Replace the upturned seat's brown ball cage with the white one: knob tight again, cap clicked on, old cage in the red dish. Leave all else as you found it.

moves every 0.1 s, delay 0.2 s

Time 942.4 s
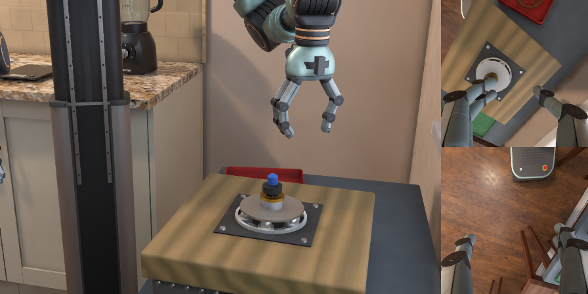C520 R388593468500600500598500517126t500425646i512574647m488574647e375556543 L538578497500600500595500531060t500539646i512462647m488462647e527542572

hold
hold
hold
hold
hold
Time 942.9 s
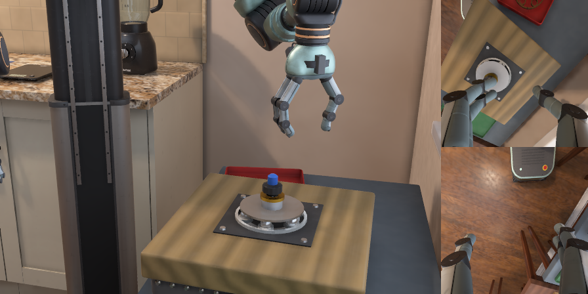C520 R388593468500600500598500517126t500425646i512574647m488574647e375556543 L538578497500600501595500531060t500539646i512462647m488462647e527542573

hold
hold
hold
hold
hold
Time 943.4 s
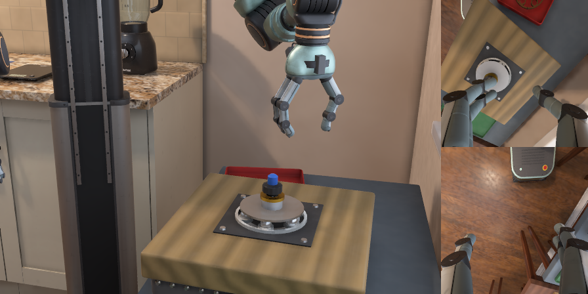C520 R388593468500600500598500517126t500425646i512574647m488574647e375556543 L538578497500600501595500531060t500539646i512462647m488462647e527542573

done
